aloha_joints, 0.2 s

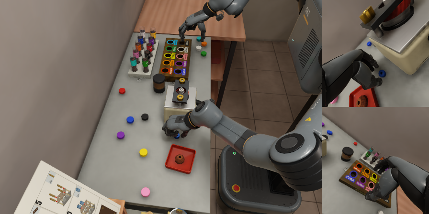R joints 42 99 -65 140 38 -51 78, 490 -260 996, 1 0 -100, 100 -1 1, 73, tips 17 2 123, 28 91 125, 6 91 125, -13 40 67. L joints 59 72 -102 118 11 -41 93, 508 176 840, 0 0 -100, -98 21 0, 32, tips 17 -23 123, 26 -71 125, 6 -71 124, -13 -40 67. Torso joints 703. Base. Camera 472 717 1642, 12 -64 -76, -99 -16 -2
[1.028, 1.255, -1.777, 2.064, 0.190, -0.719, 1.622, 0.33, 0.017, -0.023, 0.123, 0.026, -0.071, 0.125, 0.006, -0.071, 0.124, -0.013, -0.040, 0.067, 0.732, 1.733, -1.126, 2.451, 0.658, -0.888, 1.369, 0.76, 0.017, 0.002, 0.123, 0.028, 0.091, 0.125, 0.006, 0.091, 0.125, -0.013, 0.040, 0.067, 0.703, 0.000, 0.000, 0.000]

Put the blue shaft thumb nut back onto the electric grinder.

[1.033, 1.255, -1.779, 2.065, 0.200, -0.719, 1.615, 0.33, 0.017, -0.023, 0.123, 0.025, -0.071, 0.124, 0.006, -0.071, 0.124, -0.013, -0.040, 0.067, 0.733, 1.733, -1.126, 2.451, 0.658, -0.888, 1.369, 0.76, 0.017, 0.002, 0.124, 0.028, 0.091, 0.125, 0.006, 0.092, 0.125, -0.013, 0.040, 0.067, 0.703, 0.000, 0.000, 0.000]
